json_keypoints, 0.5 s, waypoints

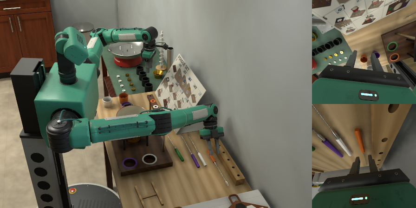R 732 10 55, 18 -54 -82, 95 32 -1, 26. L 382 474 252, 0 -1 -100, -25 -97 1, 44. Base. Camera 478 -1348 1309, -2 81 -58, 100 4 2
{"right": {"points": [711.2, 74.8, 153.8, 710.6, 2.4, 55.4, 754.2, 17.1, 55.0]}, "left": {"points": [382.5, 474.9, 371.8, 373.9, 443.3, 252.0, 390.2, 505.2, 251.6]}, "base": [0.0, 0.0, 0.000]}

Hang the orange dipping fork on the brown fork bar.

{"right": {"points": [711.0, 68.0, 112.0, 711.1, -3.5, 12.9, 754.8, 10.9, 13.3]}, "left": {"points": [382.4, 474.3, 372.6, 373.9, 442.8, 252.8, 390.1, 504.6, 252.4]}, "base": [0.2, 0.0, 0.000]}
